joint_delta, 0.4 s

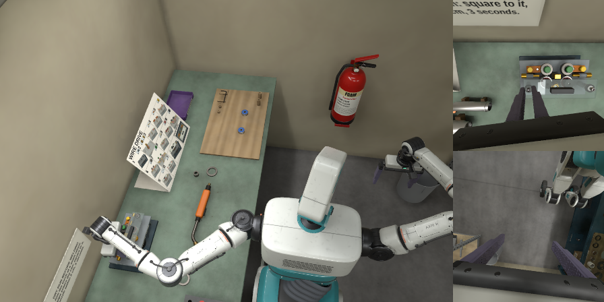R joints -16 127 24 112 -55 81 -148, 381 -337 218, 0 0 -100, 0 100 0, 128. L joints 84 139 -78 73 92 -99 -147, -68 736 145, 0 0 -100, 99 15 0, 18. Torso joints 306. Base. Camera -490 108 1600, 55 16 -82, 18 -98 -7

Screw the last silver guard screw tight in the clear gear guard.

L491500505498507500985500 B500500500
